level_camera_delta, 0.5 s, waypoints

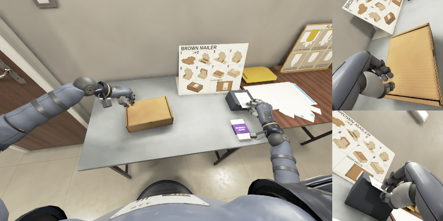R 465 550 435, -7 57 82, -5 -82 57, 5, tips 15 35 125, 21 55 126, 4 56 126, -13 55 122, -28 57 109. L -188 495 400, 5 100 5, -74 7 -67, 8, tips 15 -36 124, 21 -58 125, 4 -59 125, -12 -59 122, -28 -61 109. Base. Head -6 54. Camera 629, 0 81 59, 100 0 0

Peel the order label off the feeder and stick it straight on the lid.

R500500500500500500495t502517493i499490496m500495497r500494500l500495500 L500500500500500500499t500500500i500501499m500501499r500500500l500499500 B500500500 E501500
